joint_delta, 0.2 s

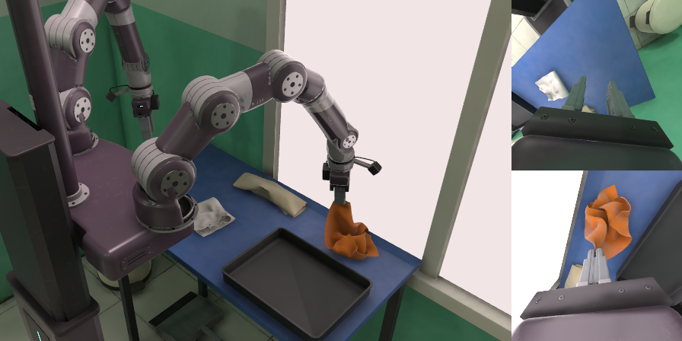R joints 14 44 25 74 7 28 -143, 546 -301 151, 17 1 -99, -83 -54 -15, 2. L joints 21 24 19 121 16 18 -80, 351 281 196, 1 -9 -100, 70 72 -6, 39. Torso joints 808. Base. Camera -444 -913 1041, 60 56 -58, 69 -72 1

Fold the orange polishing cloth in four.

R516427510548559496472503 L500500500500501499499500 B500500500
